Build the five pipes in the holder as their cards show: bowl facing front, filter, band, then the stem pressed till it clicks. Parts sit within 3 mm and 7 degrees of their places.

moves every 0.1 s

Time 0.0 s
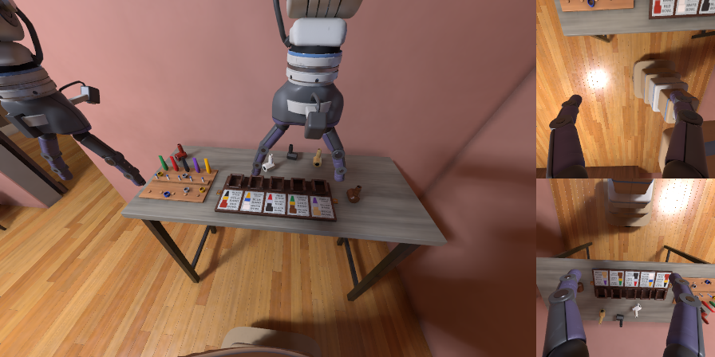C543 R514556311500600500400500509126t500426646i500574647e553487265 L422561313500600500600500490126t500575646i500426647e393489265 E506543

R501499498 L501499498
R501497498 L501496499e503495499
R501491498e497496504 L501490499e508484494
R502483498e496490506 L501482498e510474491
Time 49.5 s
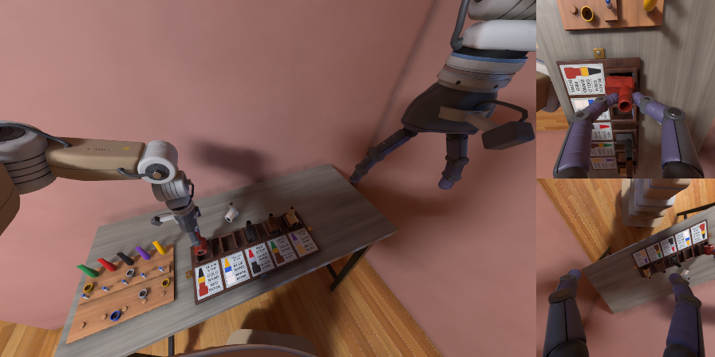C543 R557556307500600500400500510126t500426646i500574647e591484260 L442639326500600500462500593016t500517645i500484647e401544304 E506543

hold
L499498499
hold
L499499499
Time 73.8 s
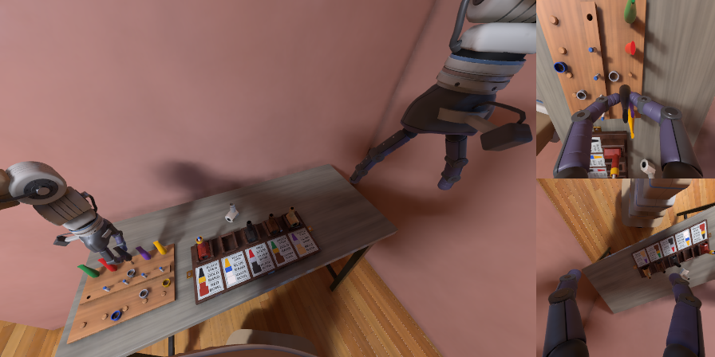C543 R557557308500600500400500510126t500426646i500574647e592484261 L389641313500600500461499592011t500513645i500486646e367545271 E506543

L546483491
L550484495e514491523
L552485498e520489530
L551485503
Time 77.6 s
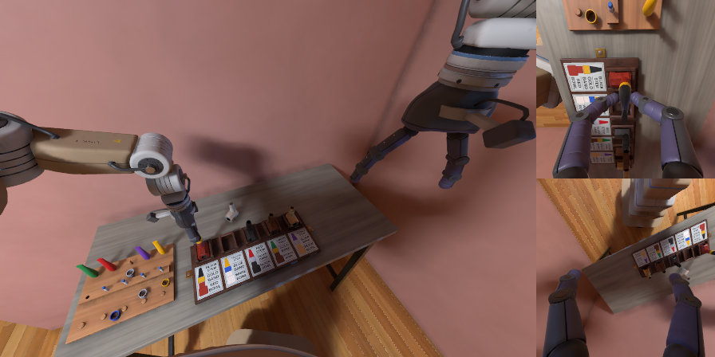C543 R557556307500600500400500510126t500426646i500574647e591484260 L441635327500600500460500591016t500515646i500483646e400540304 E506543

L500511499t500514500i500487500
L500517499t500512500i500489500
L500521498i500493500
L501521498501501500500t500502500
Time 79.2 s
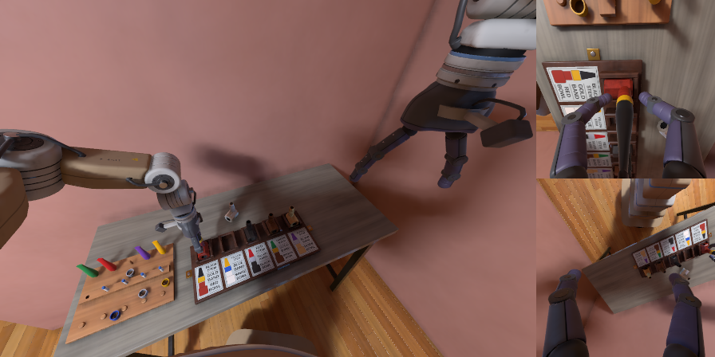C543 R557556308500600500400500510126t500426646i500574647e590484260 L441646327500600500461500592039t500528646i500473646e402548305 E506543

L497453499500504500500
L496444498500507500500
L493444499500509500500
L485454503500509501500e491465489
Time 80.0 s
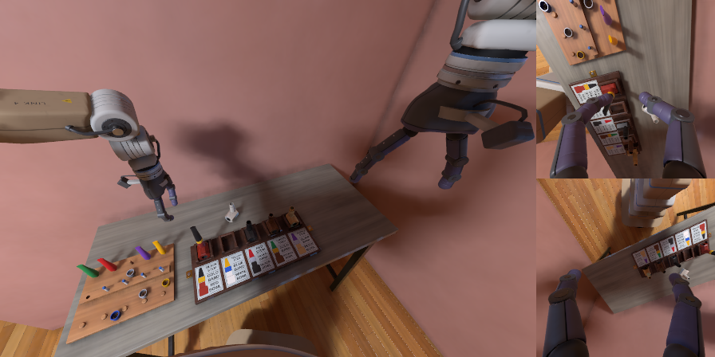C543 R557556307500600500400500510126t500426646i500574647e591484261 L425615338501600499484501599039t500528646i500473646e394526298 E506543

L491493544501509501500e531500517
L501494535501507501500
L504496522501504501500
L503498510
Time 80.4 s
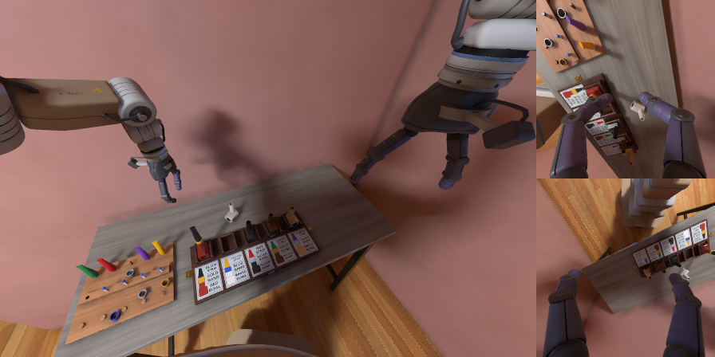C543 R557556307500600500400500510126t500426646i500574647e591484260 L424614351500600499493501600039t500528646i500473646e404526303 E506543

hold
hold
hold
hold
hold
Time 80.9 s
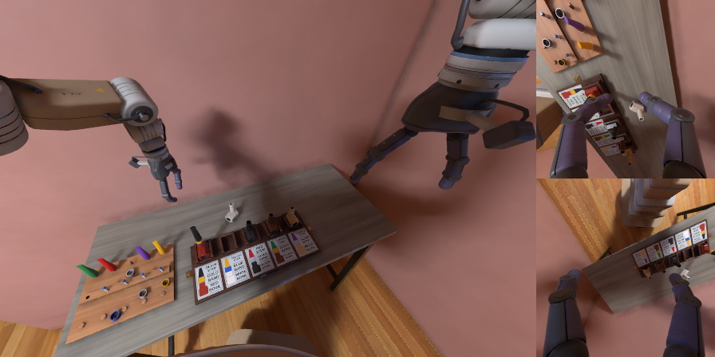C543 R557556307500600500400500510126t500426646i500574647e591484260 L424614352500600500493500600039t500528646i500473646e405526304 E506543

hold
L502499498
hold
hold
hold
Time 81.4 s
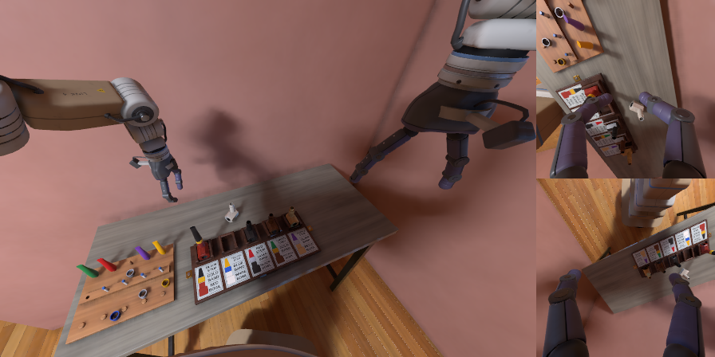C543 R557556307500600500400500510126t500426646i500574647e591484260 L424614352500600500493500600039t500528646i500473646e406526304 E506543

B502497500
B507487500
L502498498 B513473500
B520461500
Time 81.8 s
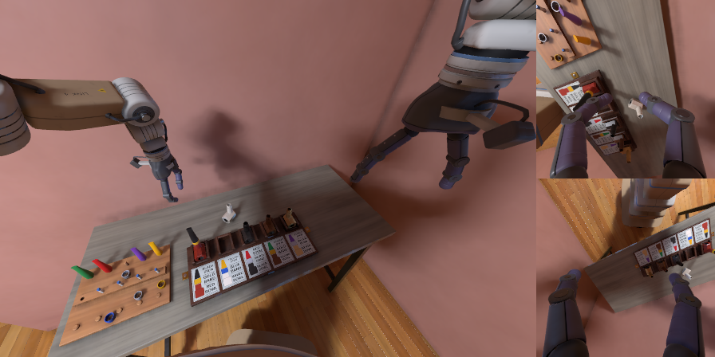C543 R558556308500600500400500510126t500426646i500574647e594484261 L426614353500600500493500600039t500528646i500473646e409526305 E506543

B524455500
L502498500500500500500 B526451499
B525451499
L497499497 B522458500
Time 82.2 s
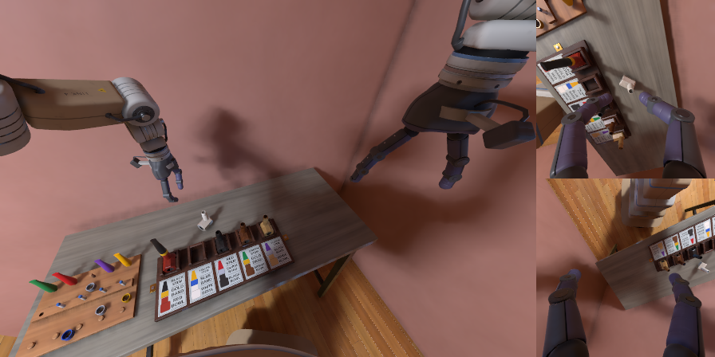C543 R557556307499600500400499510126t500426646i500574647e593484261 L425614352500600500493500600039t500528646i500473646e408526304 E506543

B517468500
B510481500
hold
hold
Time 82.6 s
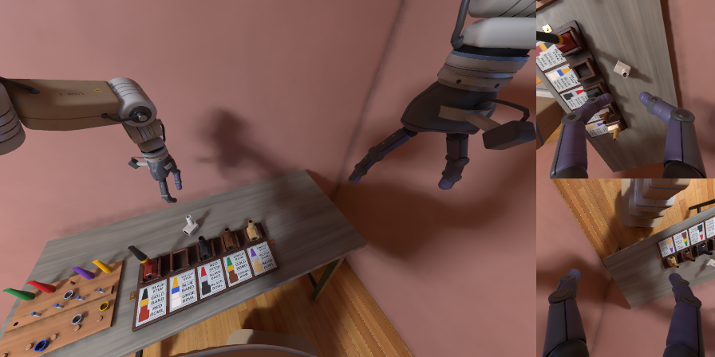C543 R556556307499600500400499510126t500426646i500574647e589484259 L423614351500600500493500600039t500528646i500473646e403526302 E506543

hold
hold
hold
hold
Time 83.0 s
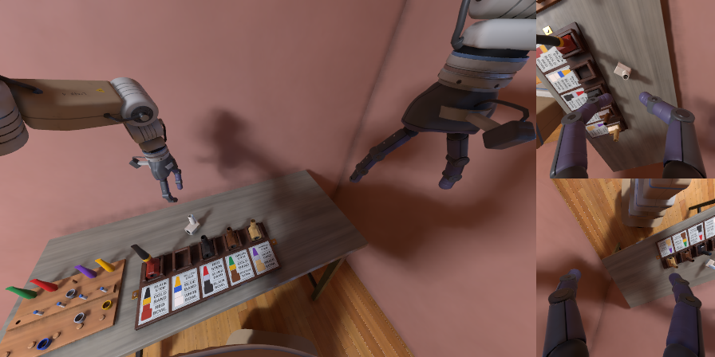C543 R557556307500600500400500509126t500426646i500574647e591484260 L425614352500600500493500600039t500528646i500473646e406526304 E506543

hold
hold
hold
E513502
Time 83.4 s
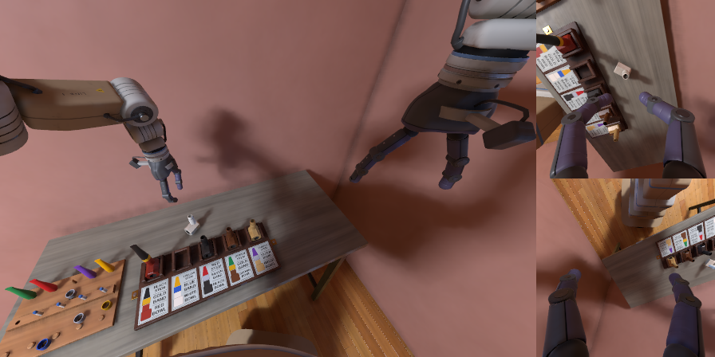C543 R557556307500600500400500509126t500426646i500574647e591484260 L425614352500600500493500600039t500528646i500473646e405526304 E506543

E535506
E555510
E555510
E538507
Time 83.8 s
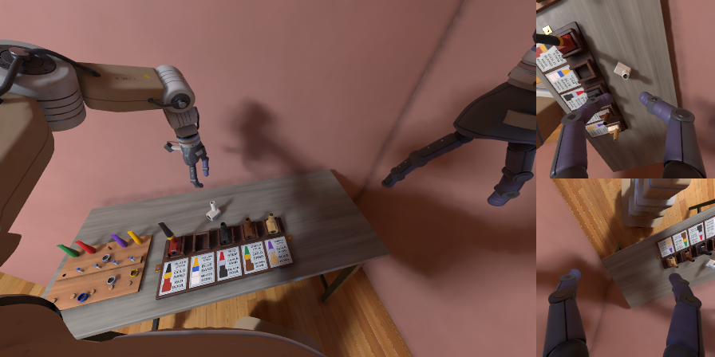C545 R570555296500600500404500527126t500426646i500574647e595483244 L448613364500600500511500599039t500528646i500473646e420526320 E516544

hold
hold
hold
hold
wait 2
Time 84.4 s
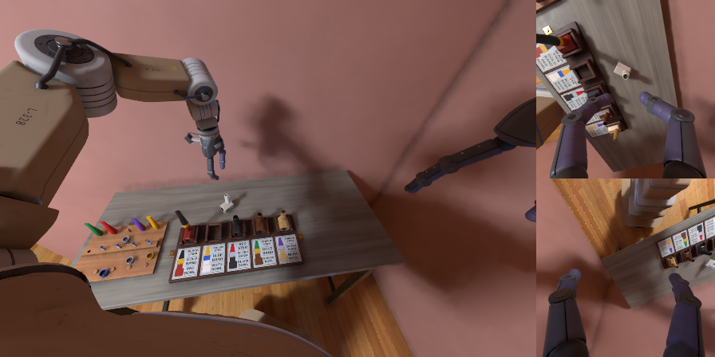C545 R574555291500600500406500534126t500426646i500574647e595483237 L457613367500600500518500598039t500528646i500473646e426525325 E520545

L500506498
L501515498
L501528498
L501539498
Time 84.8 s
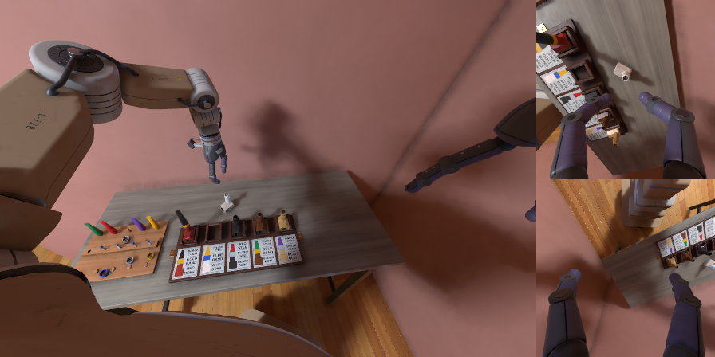C545 R574555291500600500406500534126t500426646i500574647e595483238 L457620367500600500518500598039t500528646i500473646e427530326 E520545

L501544499
L501543499
L500531498e506526502
L500519498
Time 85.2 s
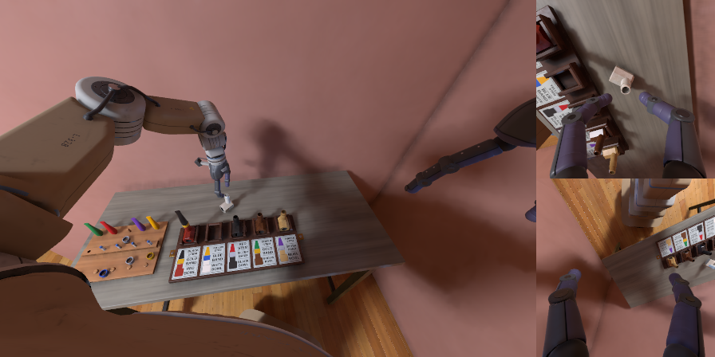C545 R574555291500600500406500534126t500426646i500574647e595483237 L457639367500600500518500598039t500528646i500473646e429542328 E520545

L500508498
hold
hold
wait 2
L500499498
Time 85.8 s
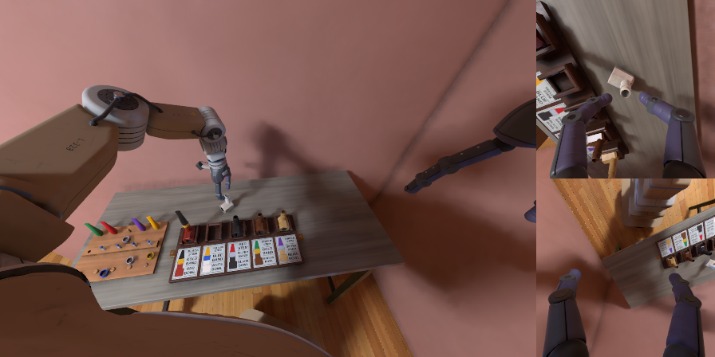C545 R574555291500600500406500534126t500426646i500574647e595483237 L457641367500600500518500598039t500528646i500473646e430544328 E520545

L500503498t500496500i500504500
L500510498
L500515499t500496500i500504500
L500518498t500496500i500504500
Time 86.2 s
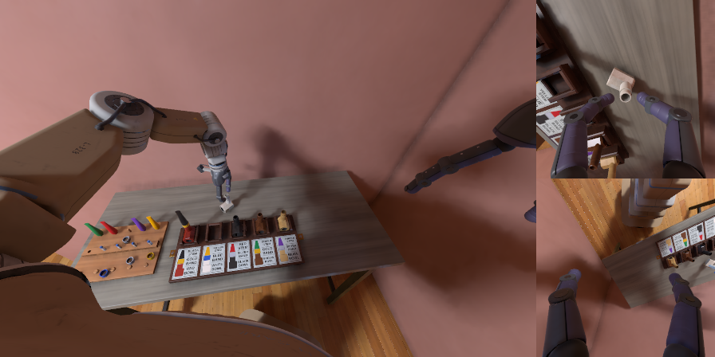C545 R574555291500600500406500534126t500426646i500574647e596483238 L457646367500600500518500598032t500524646i500476646e431547328 E520545

L500515498t500496500i500504500
L500510498t500496500i500504500
L500504498t500496500i500504500
Lt500496500i500504500
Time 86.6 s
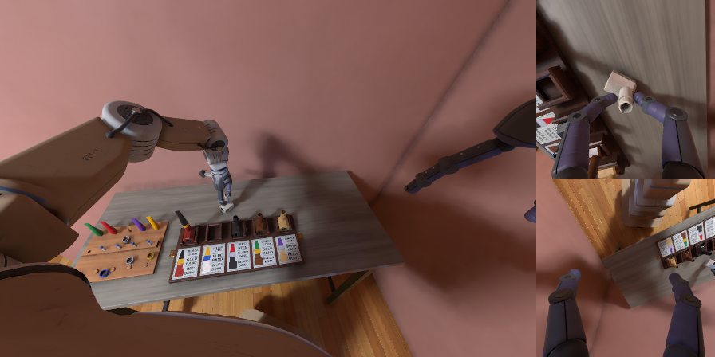C545 R574555291500600500406500534126t500426646i500574647e595483237 L457651367500600500518500598023t500520646i500480646e432551328 E520545

Lt500496500i500504500
L500498498500499500500t500498500i500504500
L500497499t500496498i500508497
L500496498t500490495i500516493
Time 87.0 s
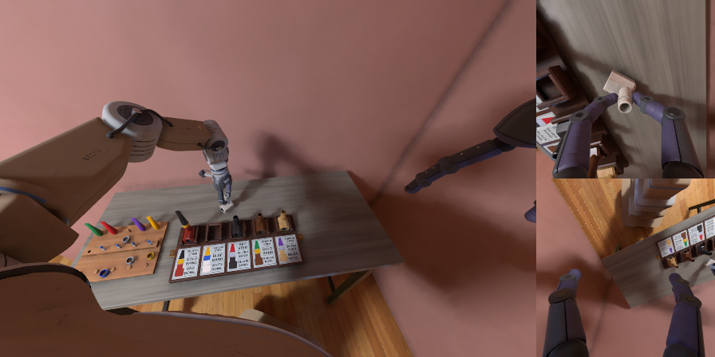C545 R574555291500600500406500534126t500426646i500574647e595483237 L457651367500600500517500599018t500517646i500483647e432551328 E520545

L500493498t500484493i500523489
L500492498t500485494
L500488496500498500500t500488496i500518493
L498483490500494500500t500493498i500511496
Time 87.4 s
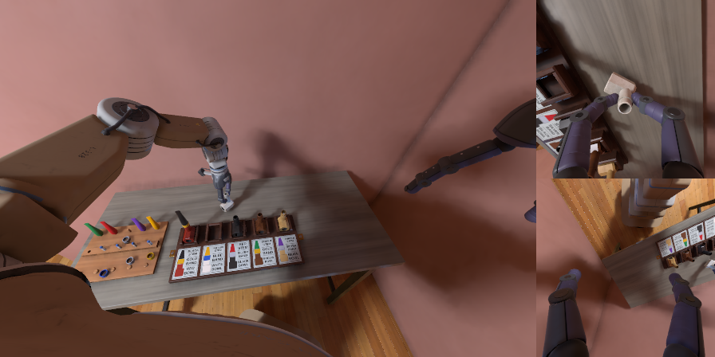C545 R574555291500600500406500534126t500426646i500574647e595483237 L457648367500600500516500599015t500515645i500484646e431549328 E520545

L496481484500489500500t500495498i500509497
L494483479500484500500
L494485476500482500500t500493497i500510496
L494486474499481500500t500493498i500509497
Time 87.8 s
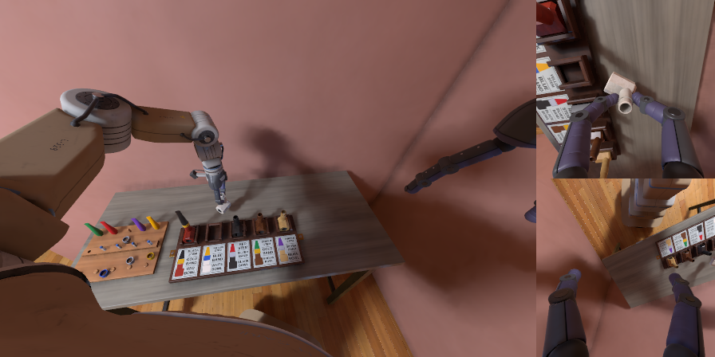C545 R574555291500600500406500534126t500426646i500574647e596483237 L455642361500600501498499600016t500516645i500484646e420544326 E520545

L494488474499480500500t500492497i500511496
L494491474499480500500t500490496i500514495
L493494473499481500500t500489496i500516494
L493497472500481500500t500487495i500518492
